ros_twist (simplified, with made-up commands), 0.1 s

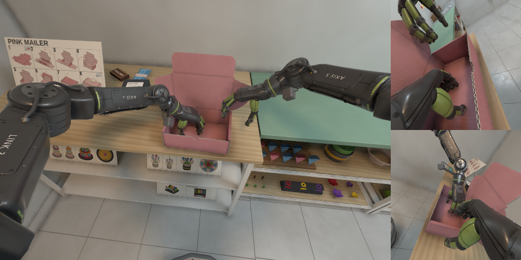R 564 -78 131, -16 19 -97, 24 96 15, 68, tips 15 7 125, 21 91 126, 5 89 126, -13 88 123, -27 93 108. L 576 84 17, 0 0 -100, -35 94 0, 49, tips 16 -14 124, 21 -77 125, 4 -78 125, -13 -78 121, -27 -80 109. Base. Head 7 48. Camera 100 10 573, 66 8 -75, 12 -99 0

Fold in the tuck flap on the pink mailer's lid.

right_twist: {linear: {x: 0.020, y: -0.080, z: 0.120}, angular: {x: 0.46, y: -0.54, z: -0.32}}
right_gripper: {position: 0.092}
right_thumb: {thumb_x: 0.000, thumb_y: 0.000, thumb_z: 0.000}
right_index: {index_x: 0.000, index_y: 0.029, index_z: -0.008}
right_middle: {middle_x: 0.000, middle_y: 0.000, middle_z: 0.000}
right_ring: {ring_x: -0.001, ring_y: 0.014, ring_z: 0.001}
right_little: {little_x: -0.003, little_y: -0.009, little_z: 0.005}
left_twist: {linear: {x: -0.001, y: -0.004, z: 0.001}, angular: {x: 0.00, y: 0.00, z: 0.00}}
left_gripper: {position: 0.047}
left_thumb: {thumb_x: 0.000, thumb_y: 0.000, thumb_z: 0.000}
left_index: {index_x: 0.000, index_y: 0.000, index_z: 0.000}
left_middle: {middle_x: 0.000, middle_y: 0.000, middle_z: 0.000}
left_ring: {ring_x: 0.000, ring_y: 0.000, ring_z: 0.000}
left_little: {little_x: 0.000, little_y: 0.000, little_z: 0.000}
cmd_vel: {linear: {x: 0.000, y: 0.000}, angular: {z: 0.00}}
head: {pan: 0.00, tilt: 0.00}
